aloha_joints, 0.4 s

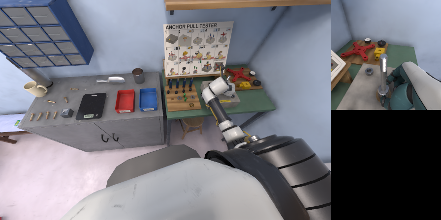R joints 4 30 92 -17 -81 124, 442 -541 916, 53 -18 -83, -33 -94 0, 9, tips 9 31 122, 16 65 126, 6 44 64, -10 41 57, -21 41 52. Torso joints 417. Base. Camera 59 -25 1505, 49 -16 -86, -30 -95 0
[0.070, 0.524, 1.597, -0.292, -1.411, 2.159, 0.09, 0.009, 0.031, 0.122, 0.016, 0.065, 0.126, 0.006, 0.044, 0.064, -0.010, 0.041, 0.057, -0.021, 0.041, 0.052, 0.417, 0.000, 0.000, 0.000]

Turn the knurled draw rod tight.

[0.059, 0.535, 1.606, -0.277, -1.399, 2.151, 0.00, 0.023, 0.068, 0.105, 0.024, 0.022, 0.101, 0.006, 0.045, 0.063, -0.010, 0.043, 0.056, -0.021, 0.041, 0.052, 0.417, 0.000, 0.000, 0.000]
